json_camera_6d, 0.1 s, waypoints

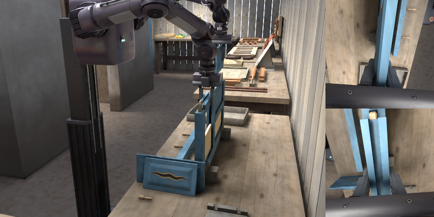R 183 -27 1313, 3 95 31, 95 7 -30, 32. L 291 -255 1597, 3 95 30, -95 -7 30, 18. Base. Camera 692, -3 -95 -30
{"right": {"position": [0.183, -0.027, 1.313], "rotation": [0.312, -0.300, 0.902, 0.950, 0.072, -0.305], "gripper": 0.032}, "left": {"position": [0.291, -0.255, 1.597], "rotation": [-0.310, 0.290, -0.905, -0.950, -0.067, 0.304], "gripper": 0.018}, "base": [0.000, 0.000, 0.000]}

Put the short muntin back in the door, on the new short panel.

{"right": {"position": [0.183, -0.022, 1.317], "rotation": [0.312, -0.308, 0.899, 0.950, 0.073, -0.305], "gripper": 0.000}, "left": {"position": [0.291, -0.255, 1.596], "rotation": [-0.309, 0.293, -0.905, -0.951, -0.070, 0.302], "gripper": 0.000}, "base": [0.000, 0.001, 0.000]}
